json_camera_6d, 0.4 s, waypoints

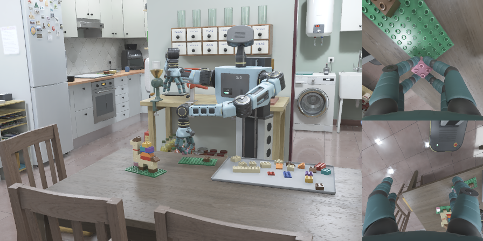R -42 -183 2196, 2 98 21, 74 12 -66, 112, tips 19 -66 131, 19 66 131, -19 66 131, -19 -66 131. L 20 163 1942, 4 98 21, -85 14 -51, 4, tips 20 7 130, 19 -12 130, -19 -10 130, -19 10 130. Camera 609, -2 -98 -21
{"right": {"position": [-0.042, -0.183, 2.196], "rotation": [0.671, -0.171, 0.721, 0.741, 0.122, -0.660], "gripper": 0.112, "thumb": [0.019, -0.066, 0.131], "index": [0.019, 0.066, 0.131], "middle": [-0.019, 0.066, 0.131], "ring": [-0.019, -0.066, 0.131]}, "left": {"position": [0.020, 0.163, 1.942], "rotation": [0.527, 0.156, -0.835, -0.849, 0.140, -0.509], "gripper": 0.004, "thumb": [0.020, 0.007, 0.130], "index": [0.019, -0.012, 0.130], "middle": [-0.019, -0.010, 0.130], "ring": [-0.019, 0.010, 0.130]}}

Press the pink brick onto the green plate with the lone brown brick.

{"right": {"position": [-0.042, -0.183, 2.195], "rotation": [0.673, -0.172, 0.720, 0.740, 0.123, -0.662], "gripper": 0.112, "thumb": [0.019, -0.066, 0.131], "index": [0.019, 0.066, 0.131], "middle": [-0.019, 0.066, 0.131], "ring": [-0.019, -0.066, 0.131]}, "left": {"position": [0.019, 0.173, 1.943], "rotation": [0.525, 0.160, -0.836, -0.851, 0.128, -0.509], "gripper": 0.000, "thumb": [0.018, -0.010, 0.121], "index": [0.020, 0.019, 0.111], "middle": [-0.018, 0.020, 0.111], "ring": [-0.018, -0.020, 0.111]}}
